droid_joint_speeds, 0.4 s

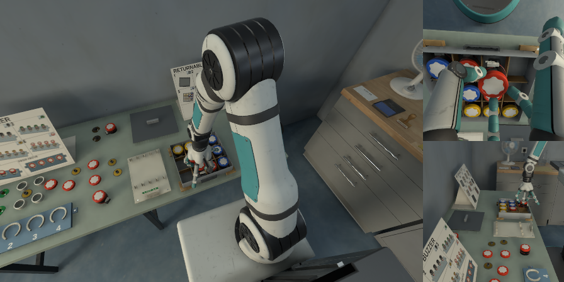R joints -10 26 133 6 19 -38, 430 75 903, 2 4 -100, 74 67 4, 51, tips 0 -33 146, 106 -35 136, 20 27 147, -20 28 147, -104 -34 137. Torso joints 752. Base. Camera 10 164 1687, 55 -19 -82, -33 -95 0

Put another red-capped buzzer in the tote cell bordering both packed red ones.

[-0.04, 0.02, -0.01, 0.00, -0.01, 0.06, 0.70, 0.000, 0.000, 0.000, 0.000, 0.000, 0.000, 0.000, 0.000, 0.000, 0.000, 0.000, 0.000, 0.000, 0.000, 0.000, 0.000, 0.000, 0.000, 0.000]
